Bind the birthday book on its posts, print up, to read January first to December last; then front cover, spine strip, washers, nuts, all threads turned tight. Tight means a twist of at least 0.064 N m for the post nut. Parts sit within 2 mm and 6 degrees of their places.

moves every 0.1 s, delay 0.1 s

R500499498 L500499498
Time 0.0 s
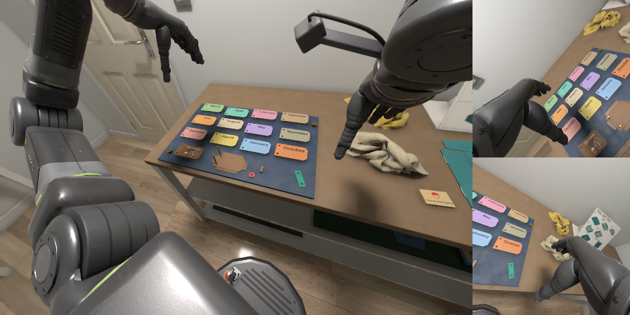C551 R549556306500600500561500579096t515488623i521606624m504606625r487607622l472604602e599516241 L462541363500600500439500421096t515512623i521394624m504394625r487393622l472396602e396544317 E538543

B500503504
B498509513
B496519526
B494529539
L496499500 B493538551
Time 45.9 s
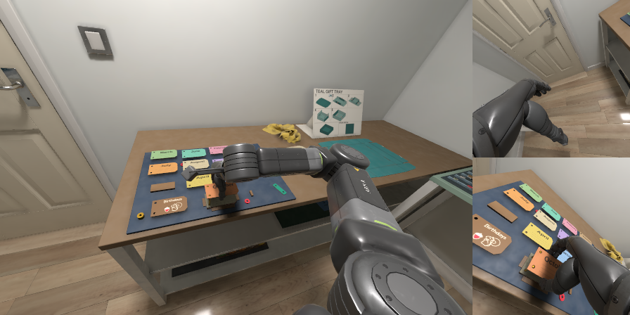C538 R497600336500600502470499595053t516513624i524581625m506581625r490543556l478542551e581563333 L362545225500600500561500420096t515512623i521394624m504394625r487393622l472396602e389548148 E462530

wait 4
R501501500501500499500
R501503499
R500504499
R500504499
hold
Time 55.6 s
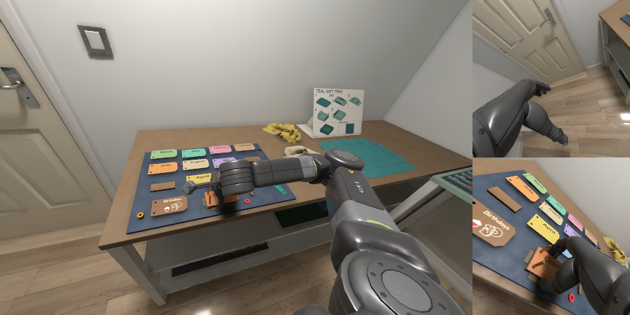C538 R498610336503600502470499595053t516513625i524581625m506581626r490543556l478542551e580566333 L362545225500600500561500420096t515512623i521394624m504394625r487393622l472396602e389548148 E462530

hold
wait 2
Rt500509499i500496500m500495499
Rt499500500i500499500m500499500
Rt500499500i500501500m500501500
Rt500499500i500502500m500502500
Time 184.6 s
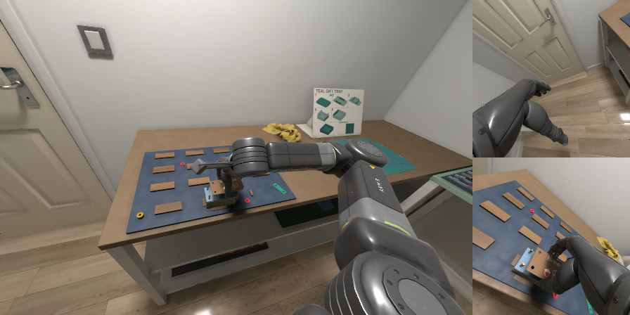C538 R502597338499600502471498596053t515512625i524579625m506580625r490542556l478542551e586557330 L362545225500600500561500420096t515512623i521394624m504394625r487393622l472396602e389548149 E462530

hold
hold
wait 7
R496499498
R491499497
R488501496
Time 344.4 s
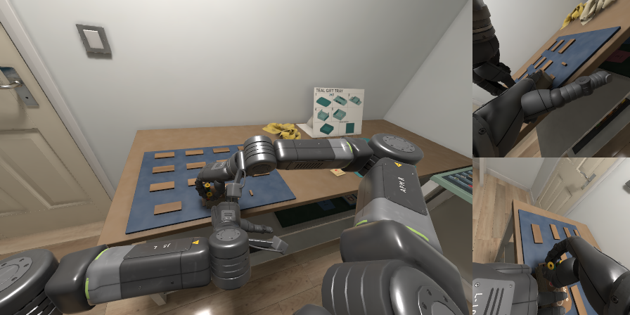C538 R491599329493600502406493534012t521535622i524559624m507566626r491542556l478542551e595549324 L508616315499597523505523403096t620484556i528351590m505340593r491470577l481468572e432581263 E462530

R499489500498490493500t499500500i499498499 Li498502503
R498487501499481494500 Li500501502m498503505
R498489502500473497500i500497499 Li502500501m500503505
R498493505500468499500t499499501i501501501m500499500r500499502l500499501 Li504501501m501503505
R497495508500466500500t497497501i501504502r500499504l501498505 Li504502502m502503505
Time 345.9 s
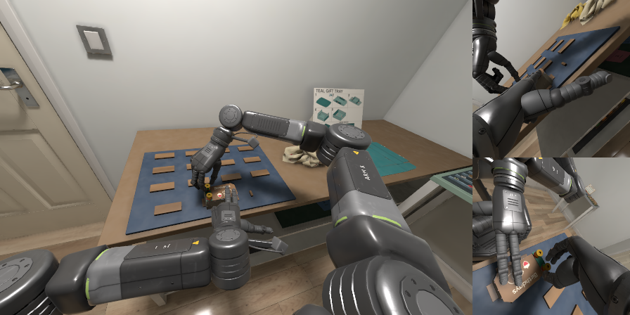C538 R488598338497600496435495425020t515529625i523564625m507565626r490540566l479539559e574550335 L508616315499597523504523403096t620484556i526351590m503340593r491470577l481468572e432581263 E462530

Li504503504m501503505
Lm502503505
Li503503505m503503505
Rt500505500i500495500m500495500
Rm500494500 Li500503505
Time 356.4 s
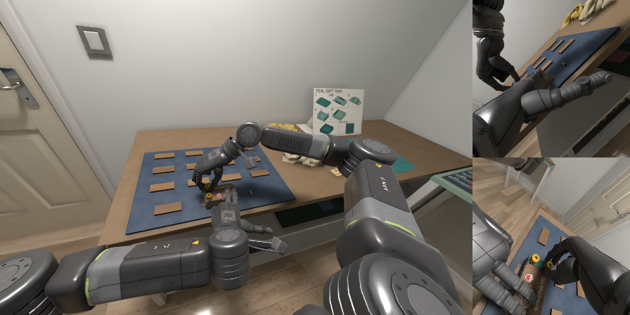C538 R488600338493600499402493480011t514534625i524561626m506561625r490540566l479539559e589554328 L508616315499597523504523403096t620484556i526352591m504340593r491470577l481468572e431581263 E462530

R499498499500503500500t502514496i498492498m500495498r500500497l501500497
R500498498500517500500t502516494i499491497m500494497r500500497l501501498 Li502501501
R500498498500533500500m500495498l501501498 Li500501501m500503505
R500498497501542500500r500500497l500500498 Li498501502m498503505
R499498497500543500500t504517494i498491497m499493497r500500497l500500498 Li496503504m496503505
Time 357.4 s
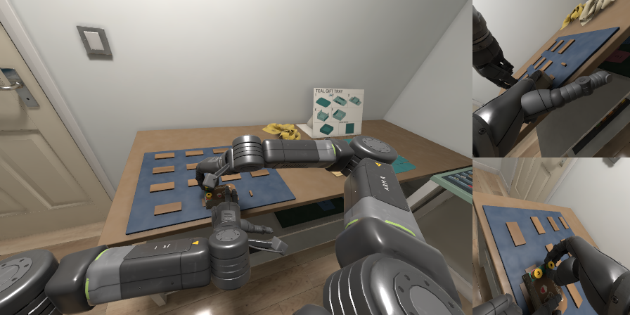C538 R488600338496600504425494566007t510537623i524558625m505561625r491541558l479541552e587553330 L508616315499597523504523403096t620484556i526352591m503341594r491470577l481468572e431581263 E462530

R500498500500503500500t510518494i498491497m500491496 Li502503505m502503505
Rt510520492i498490496m500490495r500502499 Li503504505m503503505
Rt510522492i497489496 Li503504505m503504505
Li503501501
Rt510521492i497490496 Li502499498m501502503
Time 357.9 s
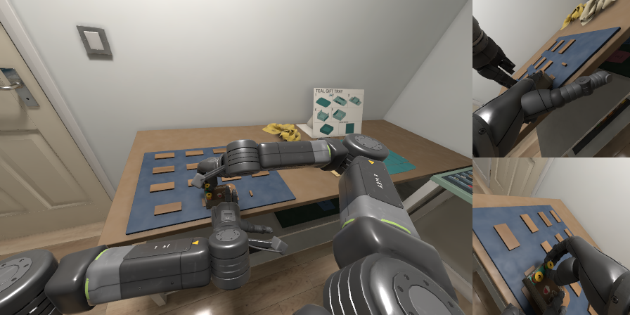C538 R488600338496600505433493574007t511536624i525558625m506560625r490543556l478542551e585553331 L508616315499597524505524403096t620484556i528354593m505342596r491470577l481468572e431581263 E462530

Rt505510497i499495498m500495498 Li500498498m500499500
Rt500500499i501500500m500500501 Li499498498m498498498
Rt500499500i500501500m500501500 Li498498498m497500500
Rt501499500i500502500m500502500 Li497500500m496502503
Rt501499500i500502500m500503499 Li497501502m497503505
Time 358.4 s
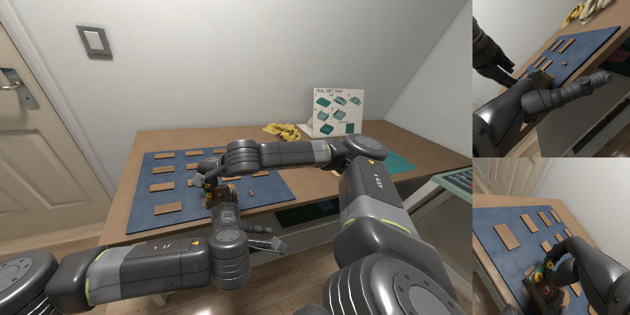C538 R488600338496600505433493574011t510534624i525559626m506561625r490543556l478542551e585553330 L508616315499597523505523403096t620484556i528351589m505339592r491470577l481468572e431581263 E462530

Rt501498500i500503500m500504500 Li497503505
Rt503490500i499510500m500509500r500499502l500500502 Li499503505m499503505
Rt503485500i499514499m500514500r500498506l501498505 Li501503505m501503505
Rt503482500i499517499m500517500r500499504l500498503 Li503503505m503503505
Rt502482500i499517500m500518500r500499503l501498505 Li503503505m504503505
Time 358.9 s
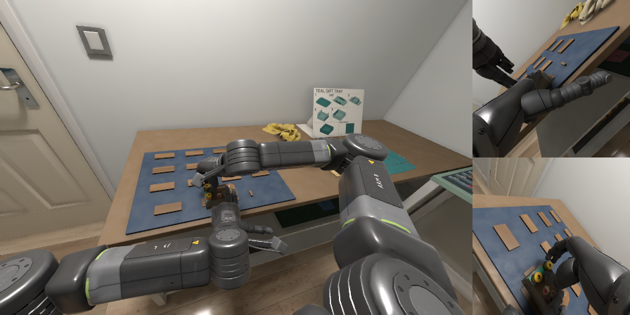C538 R488600338496600505433493574029t513526624i524569625m506571625r490542558l478541553e584553331 L508616315499597523504523403096t620484556i526351590m503339592r491470577l481468572e431581263 E462530

Rt501485500i500514500m500514500r500498503l500499504 Li503503505m504503505
Rm500507500r500498504 Li502503504
Ri500504500 Li501503504m501503505
Rr500500502l501500501 Li499501502m499503505
Li498500500m497503505
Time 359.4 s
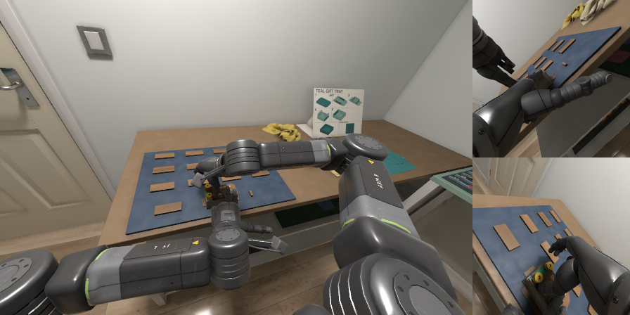C538 R488600338496600505433493574068t514506624i524588625m506589625r490539564l478539559e585553331 L508616315499597523505523403096t620484556i529352592m506340594r491470577l481468572e431581263 E462530

Rr500501501 Li496499498m496503505
Rr500501501 L500498498i496500500m496503505
L499491498i497503504
R499495499 L492484492498503500500i499503505
R499488498 L480481483499509500500i502503505m499504505
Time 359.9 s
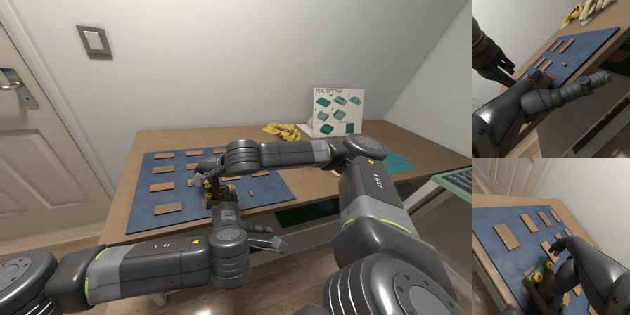C538 R488600338496600505433493574069t514505624i524589625m506589625r490540566l479539559e584553330 L508615315499598522504522403096t620484556i525352591m503341595r491470577l481468572e431580263 E462530

R504484498500504500500 L467482473499515500500m502503504
R510486498499509499500 L458486466499519500500i502499499m502502502e438489468
R518491499498515499500 L455489462499521500500i501499498m502501501e433488458
R524496500497518498500t497498500 L452490462500521500500e434486448
R529501501498520498500t492497500 L452490462500521499500i500499498m496499500e437485438
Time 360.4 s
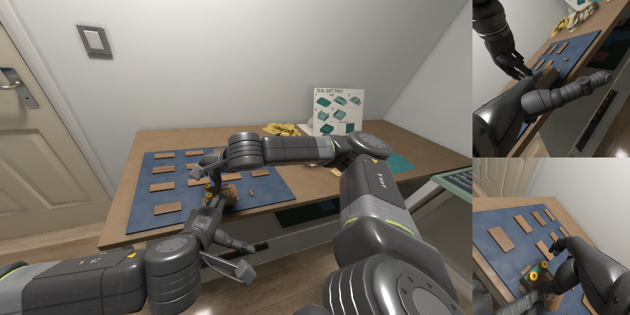C538 R491594337496600504441494581067t522507624i524589625m506589625r490540566l479539559e585551330 L494608302504598520480521404096t620484556i527355595m511347602r491470577l481468572e409576252 E462530

R532504504498520497500t485501501 L449489461501520499500i500498498m496501502
R530507506499517496500t468507504 L449488461502518498500i500498498m496502504
R526509509500512496500t450515510 L451489461503516498500m496503505
R512507500499506499500t484506500 L464491469503514497500i500499498m496500500
R504503499t497502500 L475494479502510498500m496498498
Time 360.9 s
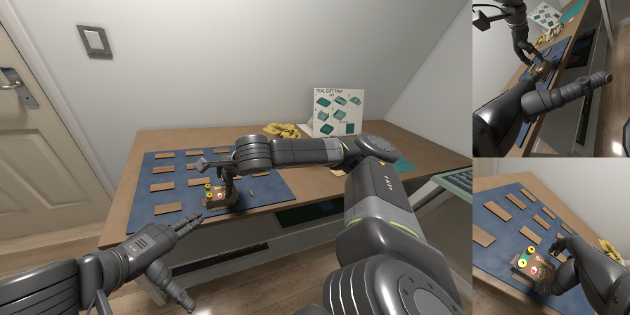C538 R503596338500600500469500595070t517503624i524589625m506589625r490540566l479539559e589552328 L472604285509598516447519417096t620484556i527355596m513345600r491470577l481468572e384566221 E462530

Rt502499500 L486496488501506498500i500499498m496498498
Li500498498m496498498
Li500498498m496498498
Rt501500500 Lm496498498
Li500499498
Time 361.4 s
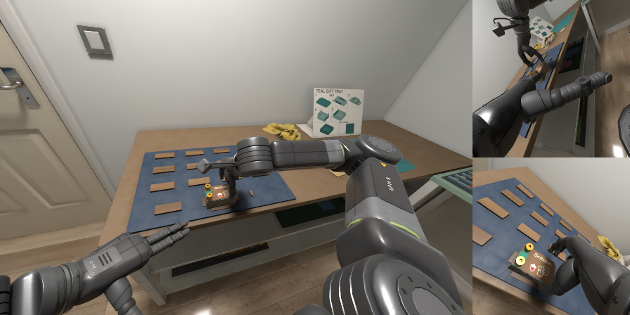C538 R504597338500600500471500596069t514505624i524589625m506589625r490540566l479539559e590552328 L465602280513598516439521423096t620484556i527355595m506344600r491470577l481468572e380563208 E462530

R500499499
R500503499 Lm500500501
R500507499 Li500498498
R500512499 Li500498498
R500514499 Lm500498498
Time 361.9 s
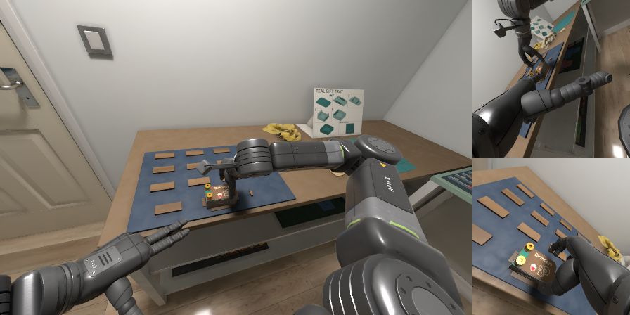C538 R504598338500600500471500596069t515505624i524589625m506589625r490540566l479539559e590553328 L465602280513598516440521423096t620484556i527356597m505344599r491470577l481468572e380563208 E462530

R500513499 Li500499498m500498498
R500509499
R500504499
R500501499 Li501498498m500499498
Li501498498m500498498
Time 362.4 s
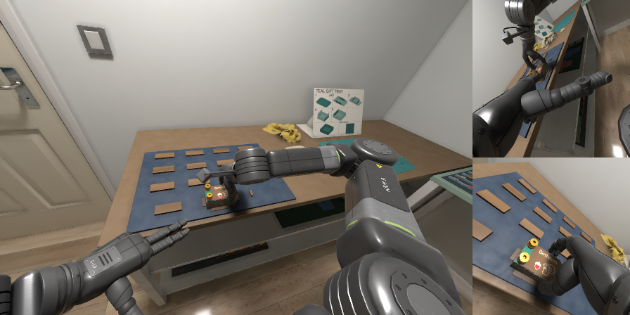C538 R504604338500600500471500596069t515505624i524589625m506589625r490540566l479539559e590555328 L465602280513598516440521423096t620484556i526356597m505344599r491470577l481468572e380563208 E462530

hold
Rt500501500i500499500m500499500 Li500499498
Rt500507500i500493500m500494500 Lm500501501
Rt500512500i500488500m500488500 Li500499498m500502503
Rt500512500i500487500m500488500 Li500498498m500502503
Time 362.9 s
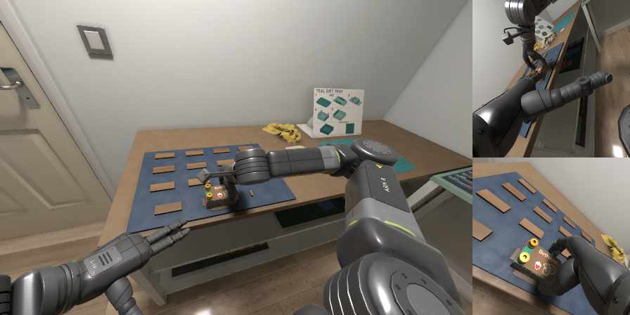C538 R504604338500600500471500596065t515506624i524587625m506587625r490540566l479539559e590555328 L465602280513598516440521423096t620484556i527356596m505343597r491470577l481468572e380563208 E462530

Rt500502500i500499500m501500500 Li500498498
Rt501507500i499499500m500500499r500500499l500500499 Lm500499499
Rt501514499i499497500m500498499r500500497l500500497 Li500499498
Rt501515499i499494500m499495499
Rt501515498i500491499m500492499r500500497 Lm500499498
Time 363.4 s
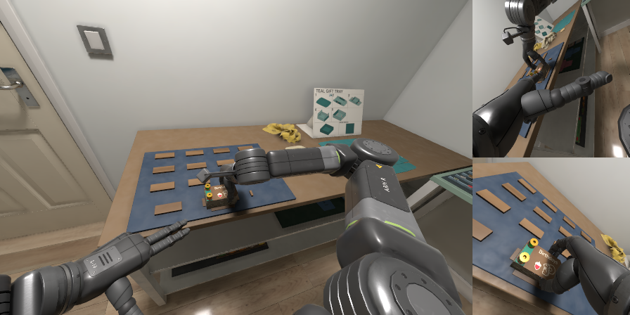C538 R504604338500600500471500596054t515513625i524582625m506582625r490540565l479539558e590555328 L465602280513598516440521423096t620484556i527355596m505344599r491470577l481468572e380563208 E462530

Rr500500497l501501498 Li500498498m500499498
Rl501501498 Li500498498
Ri499492499r500500497l501501498 Lm500498498
Rr500500497l500500498 Li500499498m500498498
hold
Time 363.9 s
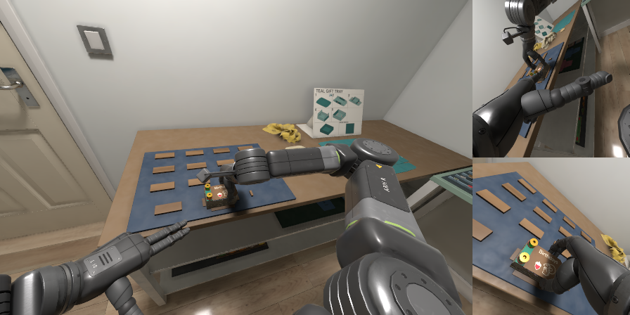C538 R504604338500600500471500596053t515513624i524581625m507581625r490540560l479540555e590555328 L465602280513598516440521423096t620484556i527355595m505345601r491470577l481468572e380563208 E462530

Rt501511499i499494500m500495500l500500499 Li500499498m500499498
Rt500504500i500498500m500498500r500500501 Li500498498
Rt500499500i500501500m500501500l500500501 Li500498498m500498498
Rt500499500i500501500 Lm500498498
Rt500498500i500502500m500502500 Li500499498
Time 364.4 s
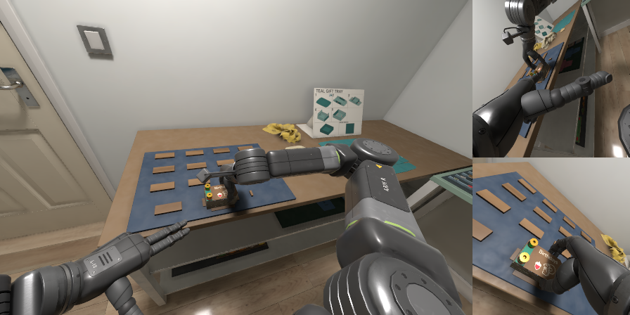C538 R504604338500600500471500596055t515512624i524582625m507582625r491540559l479540553e590555328 L465602280513598516440521423096t620484556i527355595m505345600r491470577l481468572e380563208 E462530

Rt500498500i500502500m500502500 Lm500499499
Rt500494500i500505500m500506500r500500501l501500501 Lm500498498
Rt500490500i500510500m500511500r500500502l501499502 Li500498498
Rt500490500i500510500l500499504 Li500498498
Rr500500502
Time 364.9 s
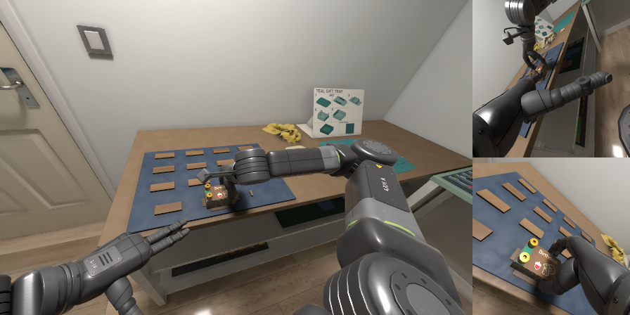C538 R504604338500600500471500596068t515505625i524588626m507589625r491540561l479540555e590555328 L465602280513598516440521423096t620484556i526356596m505343598r491470577l481468572e380563208 E462530

Rr500500502l500500503 Li501499498
hold
R500498499r499500502 Li500499498
R500492499r499500502l500500501 Li500498498
R500484499 Li500498498
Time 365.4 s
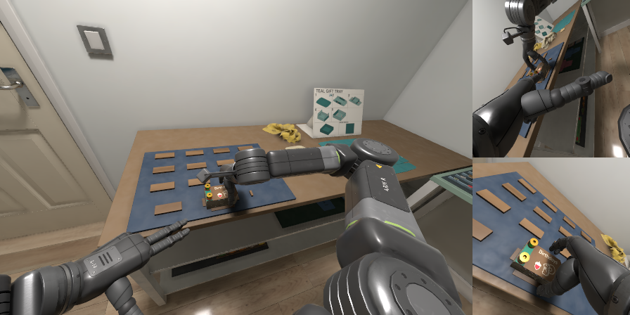C538 R504604338500600500471500596080t515499624i524594625m507594625r490540564l479539559e590555328 L465602280513598516440521423096t620484556i527356597m505343598r491470577l481468572e380563208 E462530

R501474499r500500502
R504465500 Li500499498
R510455502
R516450504 Li500499498
R519450504 Li500498498
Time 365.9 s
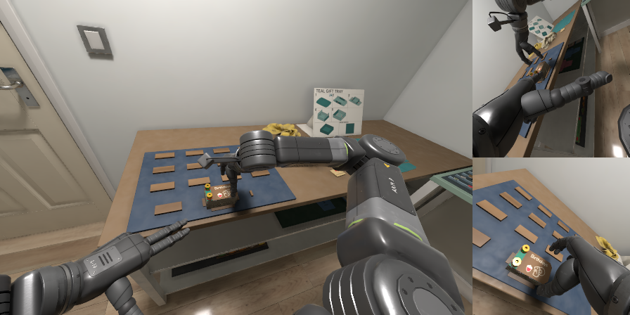C538 R506591339500600500471500596080t515499624i524594625m507594625r490540566l478539560e591551327 L465602280513598516440521423096t620484556i527356596m505343598r491470577l481468572e380563208 E462530

R519454504 Li500498498
R514464503 L499499499
R509476502e504493497 Li500499498
R504488501e502495499
Re501496499 Li500499498
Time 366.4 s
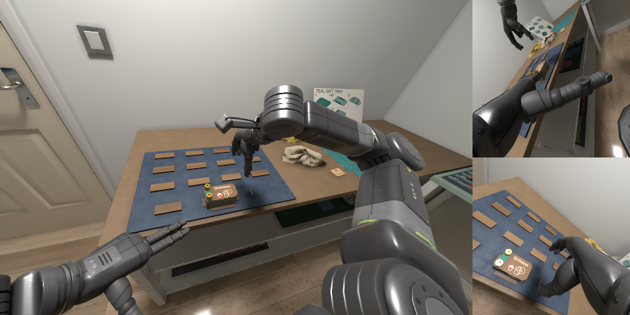C538 R513573341499600500471500596080t515499624i524594625m507594625r490540566l478539560e596548324 L465602280513598516440521423096t620484556i527355595m505343598r491470577l481468572e379563208 E462530

Li500498498
Li500498498
R500499498
Li501499498
hold
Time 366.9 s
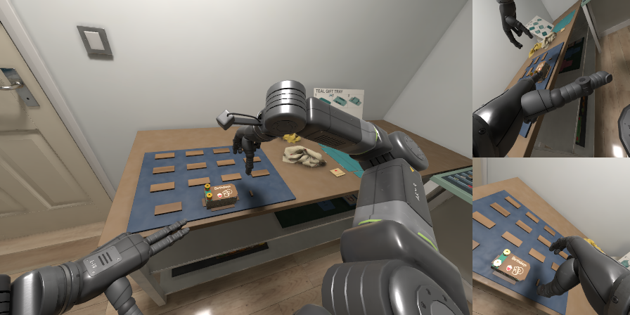C538 R513572342500600500471500596080t515499624i524594625m507594625r490540566l478539560e596547323 L465603280513598516440521423096t620484556i527355595m505343598r491470577l481468572e379563208 E462530

R500498498
Li500498498
Li500498498
hold
Li500499498
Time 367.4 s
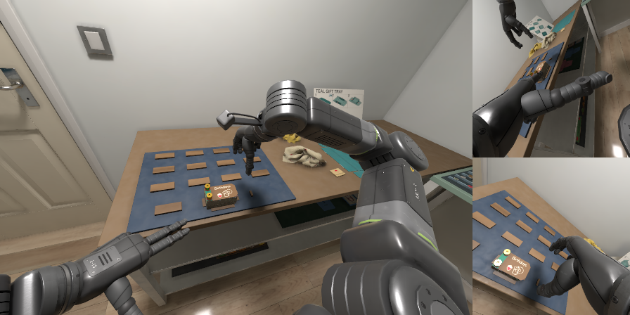C538 R513572341500600500471500596080t515499624i524594625m507594625r490540566l478539560e596547323 L465603280513598516440521423096t620484556i527354595m505343598r491470577l481468572e379563208 E462530

hold
Li500499498
Li500498498
Li500498498
hold
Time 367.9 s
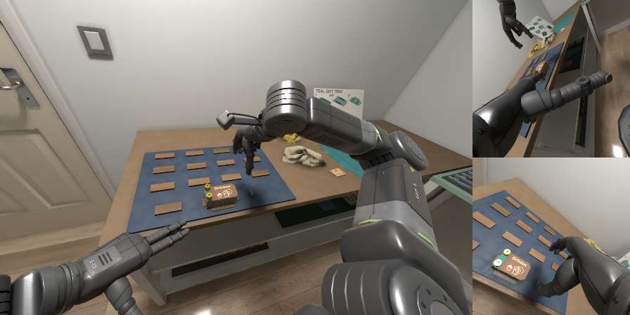C538 R513572341500600500471500596080t515499624i524594625m507594625r490540566l478539560e596547323 L465603280513598516440521423096t620484556i527356596m505343598r491470577l481468572e379563208 E462530

Li500499498
hold
Li500499498
Li500498498
Li500498498
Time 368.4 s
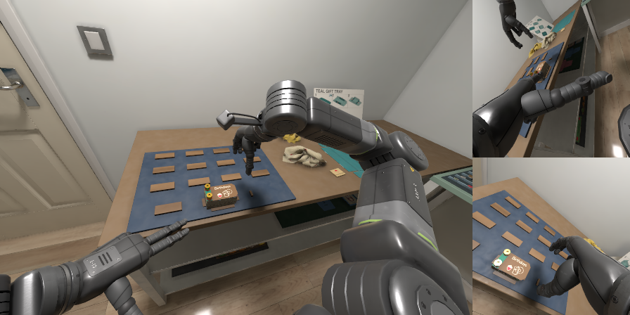C538 R513572341500600500471500596080t515499624i524594625m507594625r490540566l478539560e596547323 L465603280513598516440521423096t620484556i527356596m505343598r491470577l481468572e379563208 E462530

hold
Li500499498
hold
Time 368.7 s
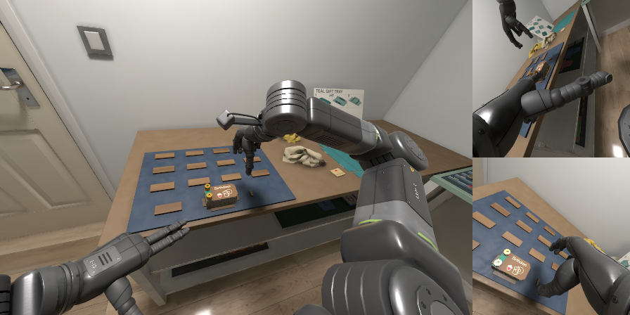C538 R513572341500600500471500596080t515499624i524594625m507594625r490540566l478539560e596547323 L465603280513598516440521423096t620484556i527355595m505343598r491470577l481468572e379563208 E462530

Li500499498
Li500498498
Li500498498
hold
Li500499498
hold
Li500499498
Li501498498
Li501498498
hold
Li500499498
hold
Li500499498
Li500498498
Li500498498
hold
Li500499498
done
